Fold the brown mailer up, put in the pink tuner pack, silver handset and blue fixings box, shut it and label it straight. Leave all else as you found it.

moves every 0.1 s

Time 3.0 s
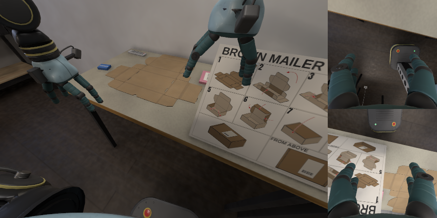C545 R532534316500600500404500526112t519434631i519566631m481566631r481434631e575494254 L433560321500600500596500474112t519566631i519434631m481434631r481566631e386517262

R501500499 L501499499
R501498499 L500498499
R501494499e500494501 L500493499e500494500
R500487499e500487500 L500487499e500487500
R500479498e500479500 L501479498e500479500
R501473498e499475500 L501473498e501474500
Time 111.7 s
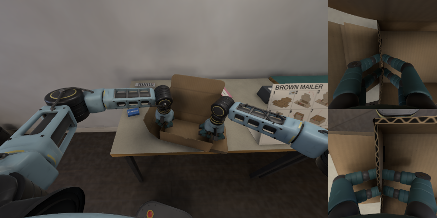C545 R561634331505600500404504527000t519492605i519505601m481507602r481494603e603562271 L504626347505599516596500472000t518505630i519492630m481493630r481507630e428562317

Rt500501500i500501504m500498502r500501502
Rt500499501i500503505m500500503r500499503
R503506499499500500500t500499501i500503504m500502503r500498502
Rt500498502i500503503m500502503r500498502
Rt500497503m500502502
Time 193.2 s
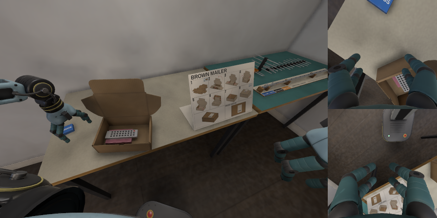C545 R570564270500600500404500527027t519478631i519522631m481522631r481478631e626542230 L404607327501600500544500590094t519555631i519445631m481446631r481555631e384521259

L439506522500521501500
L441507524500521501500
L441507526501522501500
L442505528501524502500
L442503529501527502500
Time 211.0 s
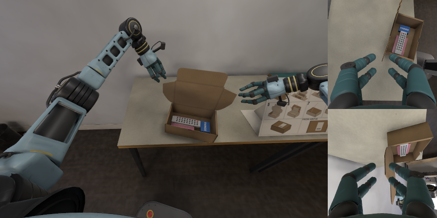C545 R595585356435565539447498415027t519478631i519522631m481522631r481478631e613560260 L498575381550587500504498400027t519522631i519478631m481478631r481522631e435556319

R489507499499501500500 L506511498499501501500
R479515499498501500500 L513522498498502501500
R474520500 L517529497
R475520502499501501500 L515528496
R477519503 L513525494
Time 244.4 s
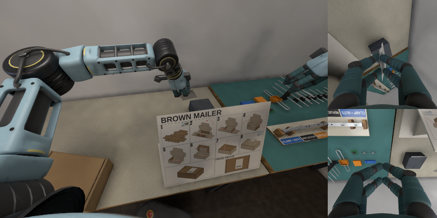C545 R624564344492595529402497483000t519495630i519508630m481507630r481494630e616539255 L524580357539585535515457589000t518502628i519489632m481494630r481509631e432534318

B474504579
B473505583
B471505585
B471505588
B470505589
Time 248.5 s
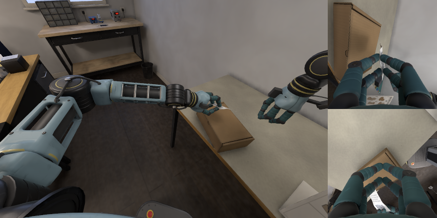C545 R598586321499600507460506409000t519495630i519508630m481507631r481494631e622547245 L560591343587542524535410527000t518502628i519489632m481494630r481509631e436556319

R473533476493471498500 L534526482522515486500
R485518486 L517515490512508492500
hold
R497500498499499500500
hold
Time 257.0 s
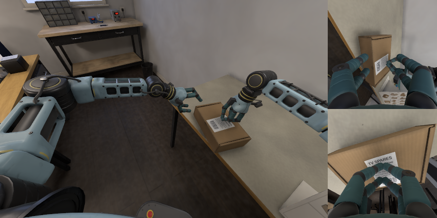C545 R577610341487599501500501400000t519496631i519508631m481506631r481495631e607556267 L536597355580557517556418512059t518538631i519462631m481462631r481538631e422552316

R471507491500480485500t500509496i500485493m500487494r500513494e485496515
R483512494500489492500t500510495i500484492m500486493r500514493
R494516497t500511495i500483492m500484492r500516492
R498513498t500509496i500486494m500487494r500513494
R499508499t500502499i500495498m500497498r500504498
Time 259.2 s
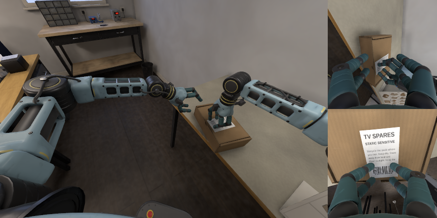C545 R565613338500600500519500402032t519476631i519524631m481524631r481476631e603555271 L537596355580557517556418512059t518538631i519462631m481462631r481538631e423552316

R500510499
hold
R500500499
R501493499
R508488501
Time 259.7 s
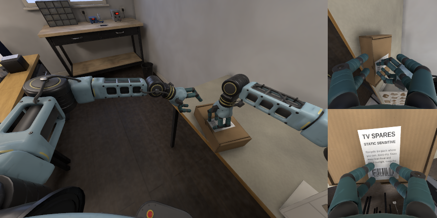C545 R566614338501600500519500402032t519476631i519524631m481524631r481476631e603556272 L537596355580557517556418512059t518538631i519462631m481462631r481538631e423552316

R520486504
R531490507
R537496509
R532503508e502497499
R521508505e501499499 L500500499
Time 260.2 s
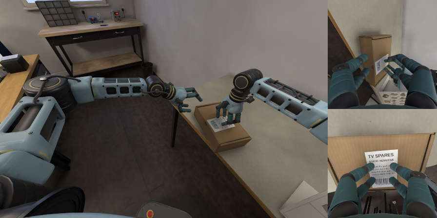C545 R577611341500600500519500402032t519476631i519524631m481524631r481476631e605554270 L537596355580557517556418512059t518538631i519462631m481462631r481538631e423551316

R509511502e499503500
R502511500e498506501
R500510499
hold
hold
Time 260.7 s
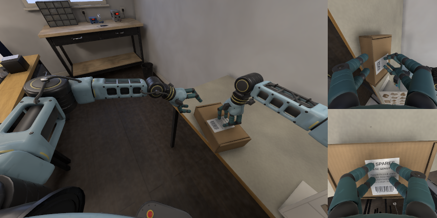C545 R580615342501600500519500402032t519475631i519524631m481524631r481476631e605556270 L537597355580557517556418512059t518538631i519462631m481462631r481538631e423552317

hold
R500485498t500494500i500507500m500507500r500493500
R500466494500501501500t500484500i500517500m500514500r500486500
R499453483500505501500t500484500m500513500
R497453467500508500500t500492500i500509500
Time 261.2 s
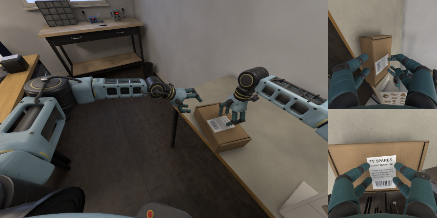C545 R579607340500600501518500402057t519463631i519536631m481534631r481466631e607553268 L537597355580557517556418512059t518538631i519462631m481462631r481538631e423552316

R497460456500511500500t500499500i500502500e523484474
R497465451499513500500
R497470449499514501500
R497472448498515501500
R496476446499515500500
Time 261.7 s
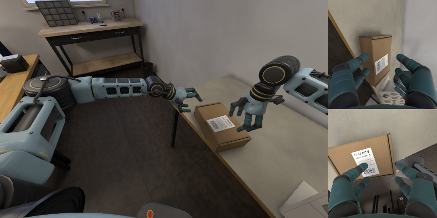C545 R578591321500600501500501400060t519462631i519538631m481537631r481462631e617547255 L537597355580557517556418512059t518538631i519462631m481462631r481538631e423552316

R496481447499515500500
R497488461
R498494478
R499498492498502500500
hold
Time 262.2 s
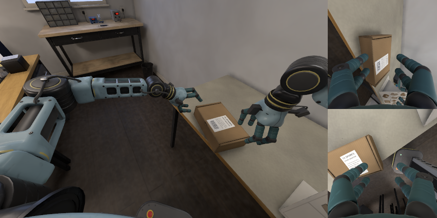C545 R577586308500600501487501401060t519462631i519538631m481537631r481462631e621546247 L537597355580557517556418512059t518538631i519462631m481462631r481538631e423552317

hold
hold
hold
hold
R500500499
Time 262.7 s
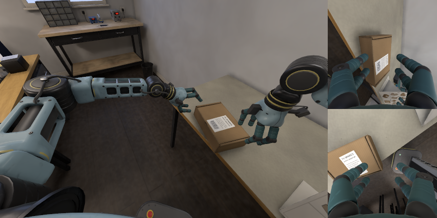C545 R577586307500600500486500401060t519462631i519538631m481537631r481462631e621546247 L537597355580557517556418512059t518538631i519462631m481462631r481538631e423552316

hold
hold
hold
hold
hold
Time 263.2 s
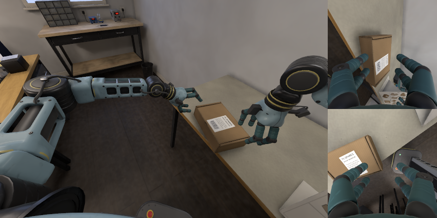C545 R577587307500600500486500401060t519462631i519538631m481537631r481462631e621546247 L537597355580557517556418512059t518538631i519462631m481462631r481538631e423552316

done
